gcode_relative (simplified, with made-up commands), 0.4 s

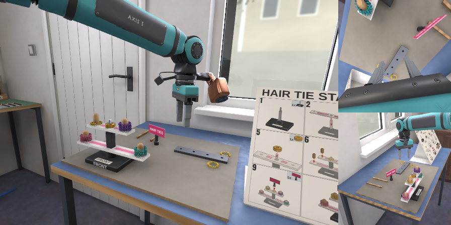R 673 -374 898, 0 1 -100, 77 64 0, 53. Camera 124 -531 1059, 91 35 -23, 36 -93 3

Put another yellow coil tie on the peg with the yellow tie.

G91 G1 X36.5 Y-76.1 Z-39.2 A0.0 B-0.1 C16.0 S52.9
